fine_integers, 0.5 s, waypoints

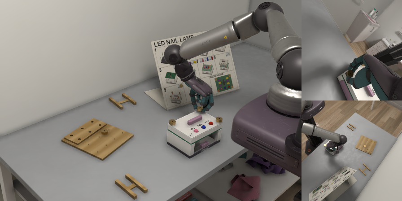R 471 -123 109, 1 0 -100, -86 -51 -1, 17, tips 15 31 124, 23 63 125, 6 63 125, -10 40 59, -21 40 54. Base. Camera -356 961 891, 62 -61 -49, -69 -73 3
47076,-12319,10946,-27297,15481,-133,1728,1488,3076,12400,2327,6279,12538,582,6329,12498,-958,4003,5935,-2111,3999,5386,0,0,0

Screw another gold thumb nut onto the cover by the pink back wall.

47047,-12323,11169,-15398,27361,6,304,1499,3367,12306,2329,6088,12490,581,6153,12481,-963,4060,5760,-2106,4089,5222,-3,-10,1
